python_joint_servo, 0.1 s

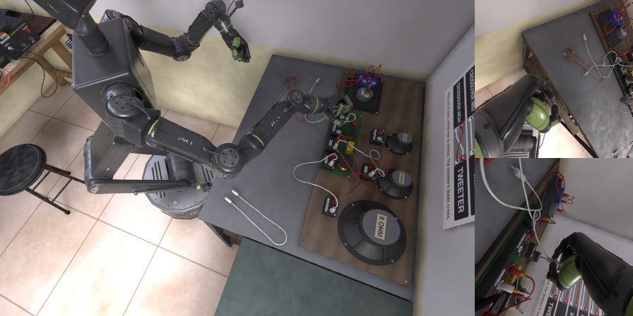R joints 67 42 -69 75 8 -49 -2, 722 -365 113, 53 -75 -40, 82 58 1, 0, tips 18 35 106, 19 55 108, 7 45 63, -10 42 57, -22 42 52. L joints 38 19 -19 109 57 -100 97, 477 50 120, -16 -87 -46, -68 -24 69, 4, tips 17 -33 107, 18 -61 108, 7 -43 74, -10 -40 66, -21 -40 59. Torso joints 301. Base. Camera 256 -732 807, 7 47 -88, 94 -32 -9
right.servo_j([1.174, 0.728, -1.209, 1.316, 0.132, -0.853, -0.043])
right.gripper.move(0.000)
right.move_thumb(0.018, 0.035, 0.106)
right.move_index(0.019, 0.055, 0.108)
right.move_middle(0.007, 0.045, 0.063)
right.move_ring(-0.010, 0.042, 0.057)
right.move_little(-0.022, 0.042, 0.052)
left.servo_j([0.670, 0.332, -0.338, 1.909, 0.996, -1.752, 1.702])
left.gripper.move(0.004)
left.move_thumb(0.017, -0.033, 0.107)
left.move_index(0.018, -0.061, 0.108)
left.move_middle(0.007, -0.043, 0.074)
left.move_ring(-0.010, -0.040, 0.066)
left.move_little(-0.021, -0.040, 0.059)
torso.move(0.301)
base.move(0.000, 0.000, 0.000)

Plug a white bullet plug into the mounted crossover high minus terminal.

right.servo_j([1.107, 0.720, -1.198, 1.321, -0.013, -0.833, 0.053])
right.move_thumb(0.018, 0.039, 0.104)
right.move_index(0.019, 0.051, 0.106)
right.move_ring(-0.010, 0.043, 0.056)
right.move_little(-0.021, 0.041, 0.052)
left.move_thumb(0.017, -0.033, 0.106)
left.move_middle(0.007, -0.044, 0.073)
